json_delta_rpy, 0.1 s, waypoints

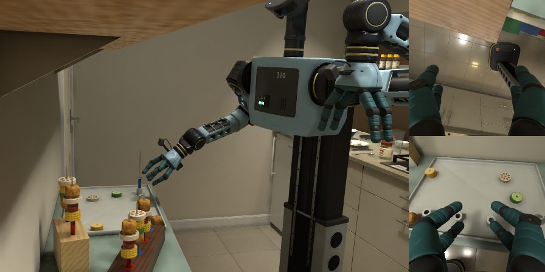R 359 -384 117, 78 -10 -62, -13 -99 -1, 43, tips 19 -30 131, 19 29 131, -19 30 131, -19 -30 131. L 271 434 428, 0 0 -100, 0 -100 0, 112, tips 19 66 131, 19 -66 131, -19 -66 131, -19 66 131. Base. Camera 937 972 548, -50 -85 -18, -86 50 4

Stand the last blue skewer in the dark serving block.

{"right": {"position": {"x": -37.4, "y": -79.1, "z": -20.0}, "rotation": {"roll": -0.7, "pitch": -2.6, "yaw": -14.6}, "thumb": {"thumb_x": 0.0, "thumb_y": 0.3, "thumb_z": -0.1}, "index": {"index_x": 0.0, "index_y": -0.1, "index_z": -0.1}, "middle": {"middle_x": 0.0, "middle_y": -0.7, "middle_z": 0.0}, "ring": {"ring_x": 0.0, "ring_y": -0.3, "ring_z": 0.0}}, "left": {"position": {"x": 0.9, "y": 0.1, "z": -0.2}, "rotation": {"roll": 0.2, "pitch": 0.0, "yaw": 0.0}}}
